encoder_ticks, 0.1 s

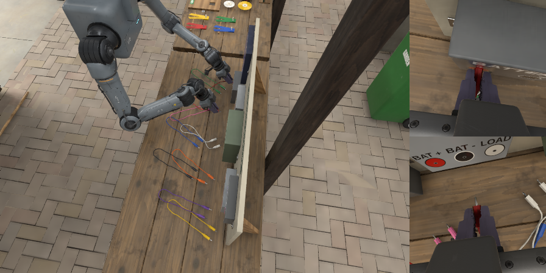R joints 8 18 -25 109 -33 -79 63, 499 -140 128, 50 0 -87, -1 -100 0, 11. L joints 18 20 -40 93 -11 -67 53, 557 122 78, 55 0 -83, -1 -100 -1, 12. Torso joints 545. Base. Camera 560 -910 1242, -7 47 -88, 99 15 0
2139,2254,1764,3284,1673,1147,2763,11,2249,2276,1593,3102,1926,1282,2651,12,545,0,0,2048

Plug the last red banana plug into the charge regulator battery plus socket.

2145,2251,1767,3279,1672,1148,2761,0,2266,2280,1580,3090,1945,1307,2650,0,545,0,0,2048
